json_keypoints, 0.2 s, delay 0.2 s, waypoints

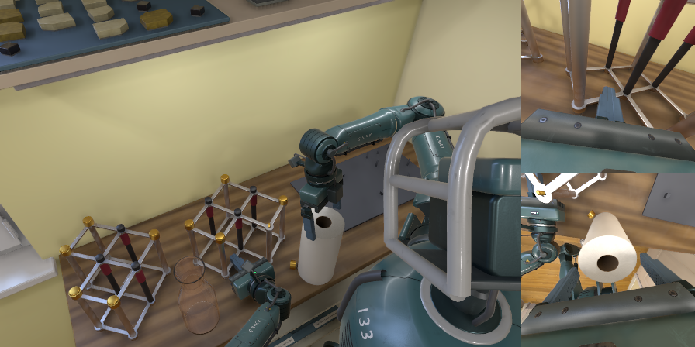R 291 -248 221, -19 3 -98, -12 -99 0, 110. L 494 -144 26, 88 -39 -29, -40 -92 0, 0. Base. Camera 123 308 906, 38 -62 -69, -85 -52 -1
{"right": {"points": [314.2, -251.3, 339.1, 298.5, -183.8, 221.7, 283.3, -312.5, 221.2]}, "left": {"points": [389.2, -97.3, 60.5, 490.2, -152.9, 26.0, 498.3, -134.6, 25.9]}, "base": [0.0, 0.0, 0.000]}

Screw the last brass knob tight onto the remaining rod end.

{"right": {"points": [315.0, -252.0, 301.8, 299.2, -184.3, 184.5, 283.9, -313.0, 183.9]}, "left": {"points": [389.3, -95.8, 54.8, 489.6, -150.8, 17.2, 497.6, -132.5, 17.1]}, "base": [0.2, 0.6, 0.001]}
